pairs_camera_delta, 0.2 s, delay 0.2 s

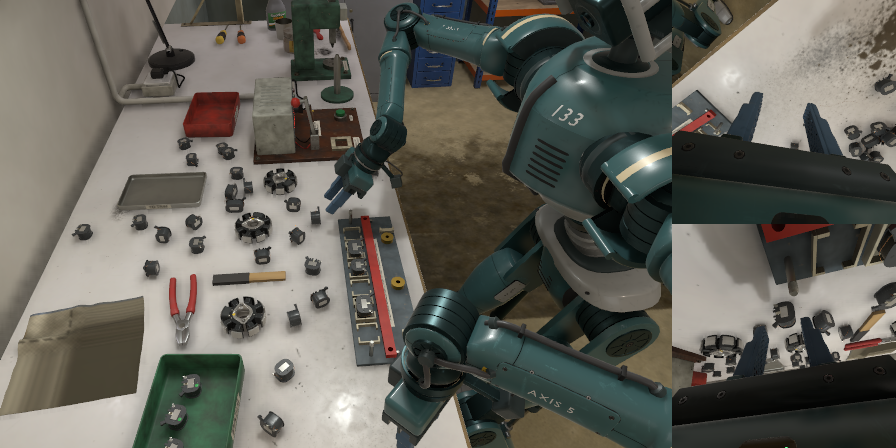R -11 -51 1113, -57 64 52, 9 67 -73, 39. L 105 256 619, 1 74 67, -65 51 -56, 49. Base. Camera 1568, -1 -74 -67

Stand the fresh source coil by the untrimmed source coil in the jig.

R: position x=-4 y=+12 z=+10 | L: position x=+0 y=+1 z=+1 rotation rx=-0.2 ry=+0.0 rz=+0.0 | base forward=+0 left=+0 turn_left=+0.0
